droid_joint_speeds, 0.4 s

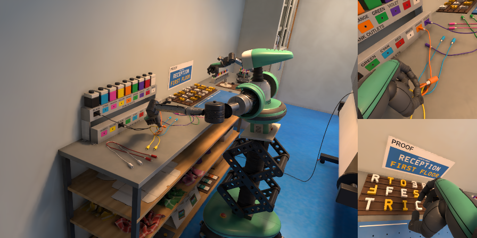R joints 47 84 -12 127 64 -83 65, 490 -339 228, 24 11 -96, 89 -42 17, 12, tips 17 28 107, 17 66 108, 6 43 75, -10 41 66, -22 39 60. L joints 118 82 -117 82 136 -65 -38, 488 404 62, -23 -35 -91, -84 54 0, 0, tips 17 -38 107, 19 -51 109, 7 -45 63, -10 -42 56, -22 -41 51. Torso joints 208. Base. Camera -280 1702 756, 41 -83 -39, -88 -47 9

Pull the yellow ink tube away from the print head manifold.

[0.00, 0.00, 0.00, 0.00, 0.00, 0.00, 0.00, 0.87, 0.000, 0.000, 0.000, 0.000, 0.000, 0.000, 0.000, 0.000, 0.000, 0.000, 0.000, 0.000, 0.000, 0.000, 0.000, -0.34, -0.49, 0.11, -0.60, 0.22, -0.82, -1.16, 1.00, 0.000, 0.000, 0.000, 0.000, 0.000, 0.000, 0.000, 0.000, 0.000, 0.000, 0.000, 0.000, 0.000, 0.000, 0.000, 0.000, 0.000, 0.000, 0.000]
